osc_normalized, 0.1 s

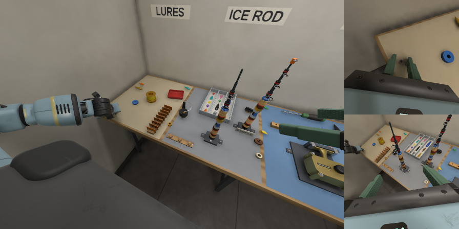R 457 -144 332, 54 57 -63, 73 -69 0, 110. L 483 572 23, 41 54 -73, 80 -60 1, 29. Base. Head 26 46. Camera 202 35 506, 63 30 -72, 44 -90 0

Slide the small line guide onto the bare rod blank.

[0.000, 0.000, 0.000, 0.000, 0.000, 0.000, -1.00, 0.000, 0.000, 0.000, 0.000, 0.000, 0.000, 0.84, 0.000, 0.000, 0.000, 0.000, 0.000]
